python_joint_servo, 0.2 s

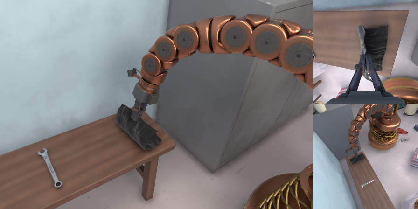R joints 45 20 9 13 1 19 15, 477 -567 411, 23 -9 -97, -95 -24 -21, 2. Torso joints 117. Camera 779 65 1023, -40 -67 -62, -89 45 9
arm.servo_j([0.790, 0.346, 0.152, 0.218, 0.013, 0.339, 0.267])
arm.gripper.move(0.002)
torso.move(0.117)

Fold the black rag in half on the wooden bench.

arm.servo_j([0.794, 0.343, 0.177, 0.234, 0.027, 0.318, 0.213])
arm.gripper.move(0.004)
